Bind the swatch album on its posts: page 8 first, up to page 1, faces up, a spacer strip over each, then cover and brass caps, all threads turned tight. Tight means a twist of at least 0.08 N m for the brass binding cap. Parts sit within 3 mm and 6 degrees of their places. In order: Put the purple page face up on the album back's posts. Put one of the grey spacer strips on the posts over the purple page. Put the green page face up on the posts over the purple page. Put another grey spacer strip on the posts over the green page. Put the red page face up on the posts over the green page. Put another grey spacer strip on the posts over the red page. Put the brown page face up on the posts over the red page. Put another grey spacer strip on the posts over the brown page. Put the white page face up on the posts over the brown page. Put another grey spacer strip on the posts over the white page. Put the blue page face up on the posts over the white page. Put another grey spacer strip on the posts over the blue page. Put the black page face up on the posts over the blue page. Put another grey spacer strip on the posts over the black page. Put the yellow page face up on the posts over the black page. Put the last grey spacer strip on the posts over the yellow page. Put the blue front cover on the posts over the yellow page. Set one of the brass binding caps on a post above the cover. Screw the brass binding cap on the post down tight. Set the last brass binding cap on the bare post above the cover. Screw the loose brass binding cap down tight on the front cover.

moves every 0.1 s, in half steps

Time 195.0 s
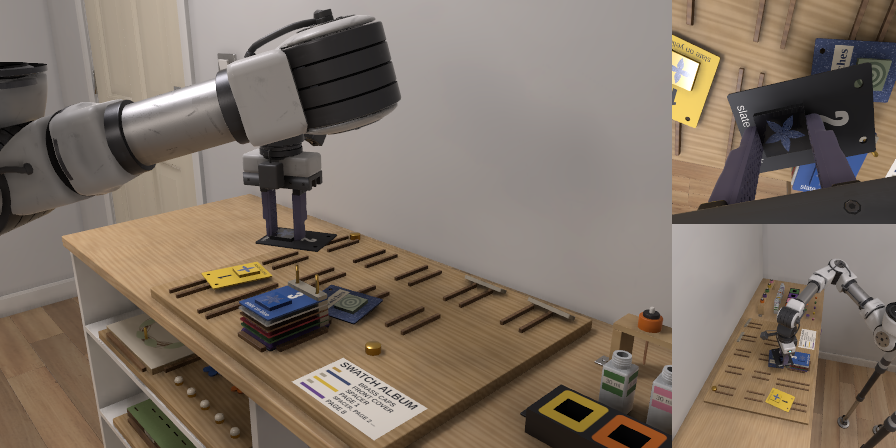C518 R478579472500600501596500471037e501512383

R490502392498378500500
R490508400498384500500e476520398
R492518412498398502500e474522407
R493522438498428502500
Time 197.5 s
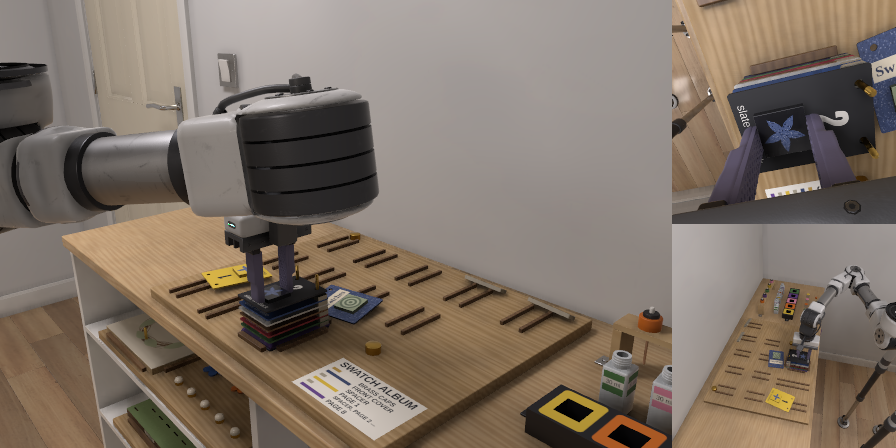C518 R476591446500600500577500564037e495523358

R500504502500500500509
hold
R500500500
R500496500
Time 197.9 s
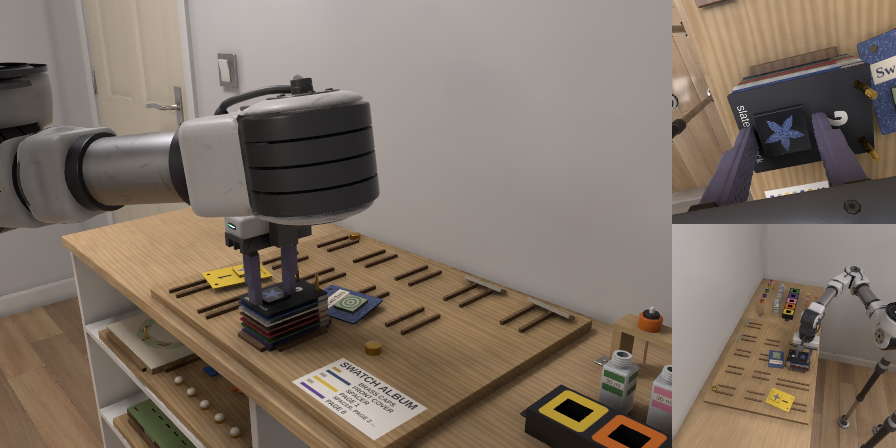C518 R476592447500600500577500564046e495523358

R502476500
R508452502500496500500
R528434511500486500500
R552436521500472500539
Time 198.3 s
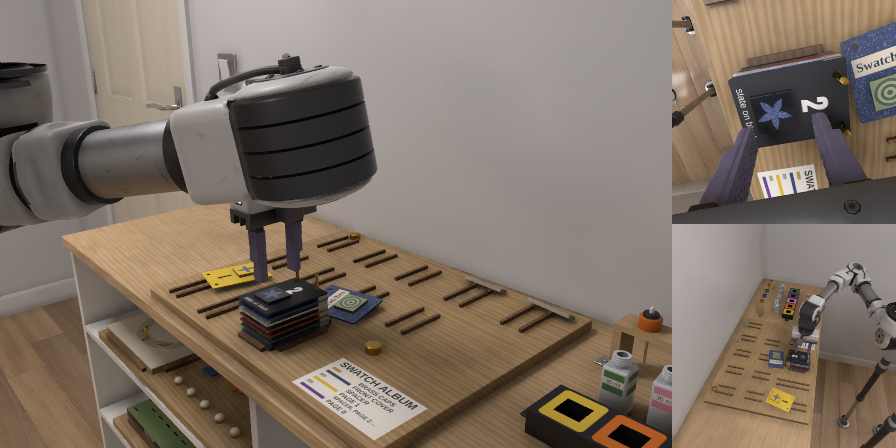C518 R479582448500600500572500569046e495519358

R583458538500456498500
R607486548498442498500
R621506554498434498500
R625518554500432498500
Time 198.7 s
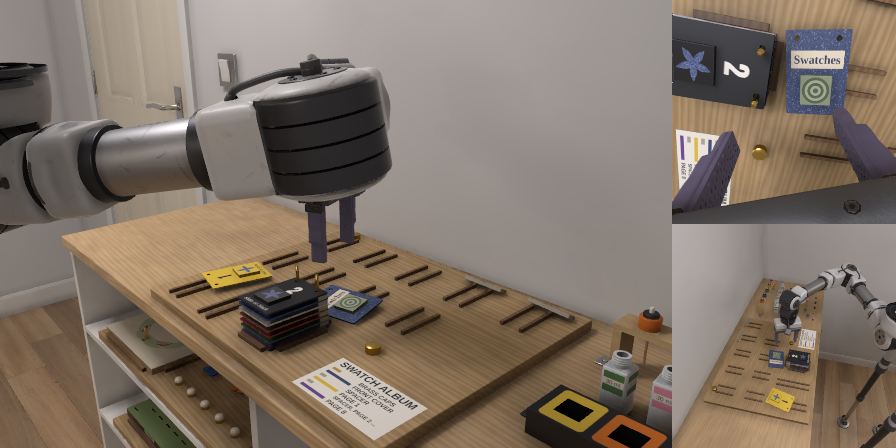C518 R500579457501600499540500592084e498520365

R625530554500432498500
R625538554500432498500
R625546556500430498500
R627550556500430496500
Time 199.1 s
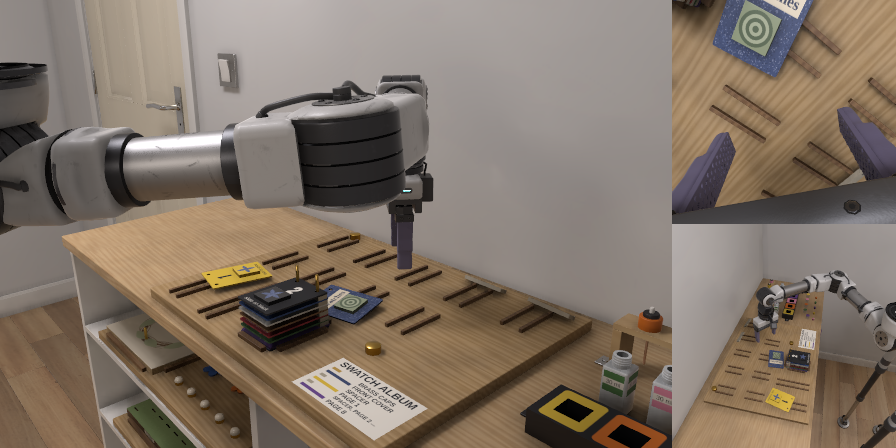C518 R525587468501600500493500600085e502527378

R627550556502432496500
R625548556502434496500
R617542552502436496500
R603532546500442496500
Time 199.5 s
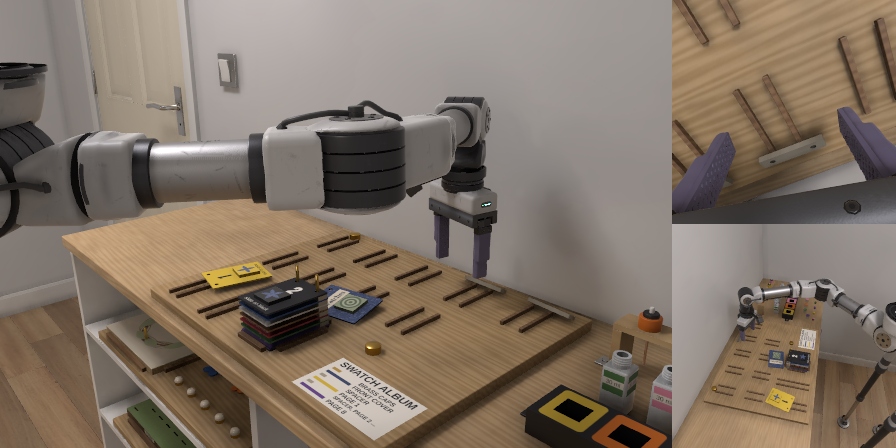C518 R549595479502600501450500587085e505533395

R573520533500460496500
R542510519500478498500
R518504508
R506502502502496498500
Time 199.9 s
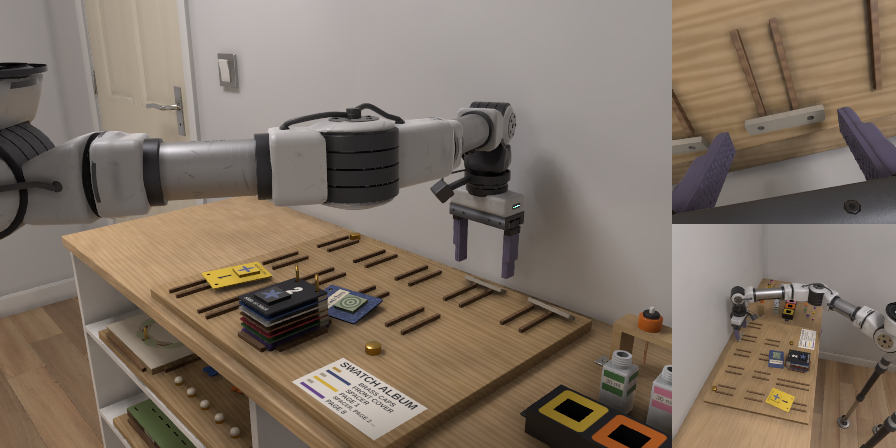C518 R557597482502600502438500579085e504535406

hold
R500500500500500498500
hold
R500500500
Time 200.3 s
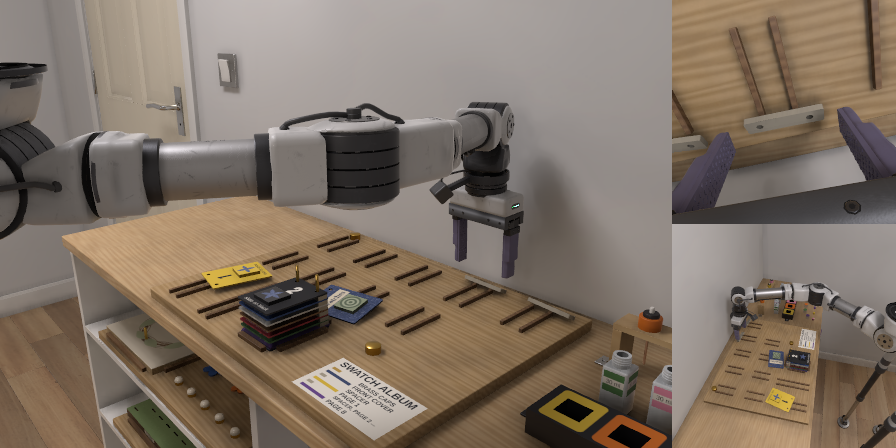C518 R557597482503600502438500578085e504535406

R502506500
R504516502500502502500
R506526504498502504500
R506530504
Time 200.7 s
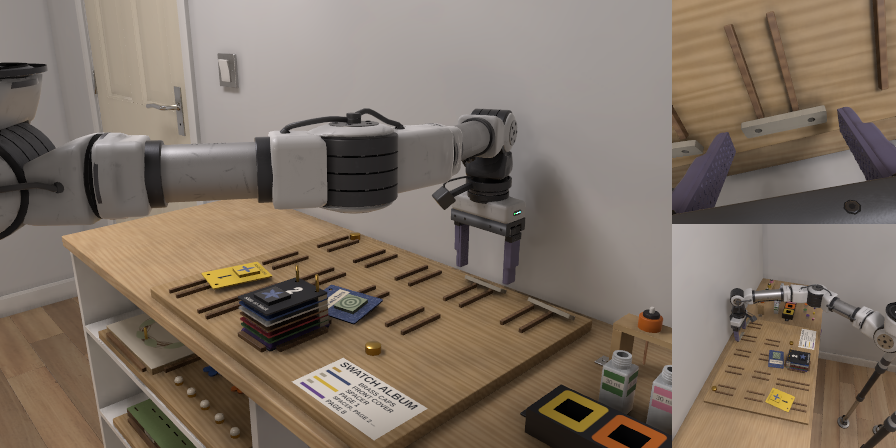C518 R558601483501600501438500579085e504536408

R506526502
R504520502
R502514502500500500460
R500508500500500500460
